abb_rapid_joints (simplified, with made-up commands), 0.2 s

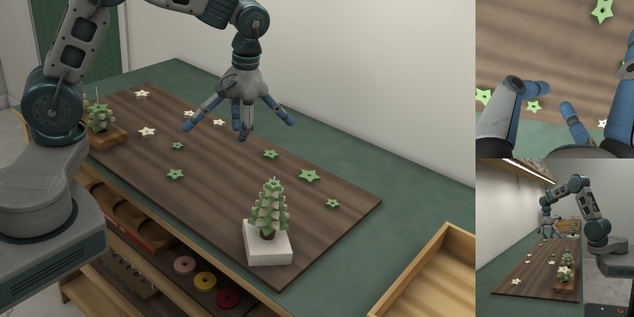R joints -40 73 19 95 0 67 -89, 518 -103 107, -1 1 -100, 55 84 0, 29, tips 0 -24 158, 124 0 138, 0 24 157, -124 0 139. Torso joints 563. Base. Camera -202 -710 639, 64 54 -54, 67 -74 6
MoveAbsJ [-40.2,72.7,19.1,94.7,-0.1,67.0,-89.1], v10, fine, tool0;
g_MoveTo 28.6;
Set_thumb [0.0,-23.8,157.6];
Set_index [123.6,0.0,138.3];
Set_middle [0.0,23.9,157.3];
Set_ring [-123.6,0.0,138.5];
Set_torso [563.3];
Set_base [0.0,0.0,0.0];

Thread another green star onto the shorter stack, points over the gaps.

MoveAbsJ [-37.0,72.3,27.4,84.9,0.5,67.8,-92.5], v300, fine, tool0;
g_MoveTo 29.0;
Set_thumb [0.0,-24.1,156.9];
Set_index [123.8,0.0,138.0];
Set_middle [0.0,23.8,157.4];
Set_ring [-123.8,0.0,138.1];
Set_torso [564.5];
